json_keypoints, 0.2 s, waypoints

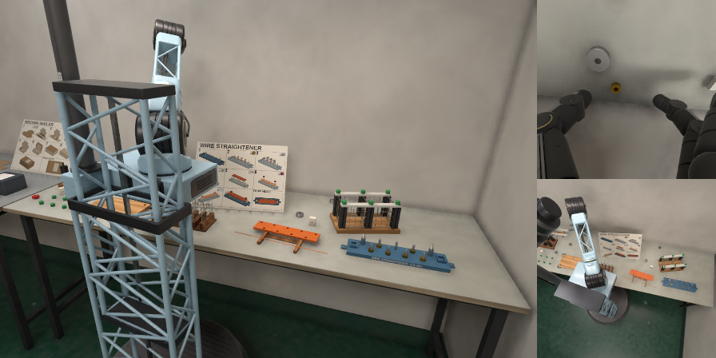R 599 496 56, 17 17 -97, -30 95 11, 88, tips 0 -62 176, 30 122 159, 0 49 178, -30 121 161. Base. Camera -694 -687 653, 85 38 -36, 41 -91 2
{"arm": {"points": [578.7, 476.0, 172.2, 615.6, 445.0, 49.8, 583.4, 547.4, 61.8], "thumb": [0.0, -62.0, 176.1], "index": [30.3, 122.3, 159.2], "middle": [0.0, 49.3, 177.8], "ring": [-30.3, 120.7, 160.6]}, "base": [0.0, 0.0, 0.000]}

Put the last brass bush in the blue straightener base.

{"arm": {"points": [588.6, 479.2, 160.9, 621.8, 446.5, 41.6, 596.6, 532.4, 44.7], "thumb": [0.0, -53.0, 176.1], "index": [30.3, 124.5, 157.1], "middle": [0.0, 38.0, 165.4], "ring": [-30.3, 124.4, 157.3]}, "base": [0.1, 0.0, -0.001]}
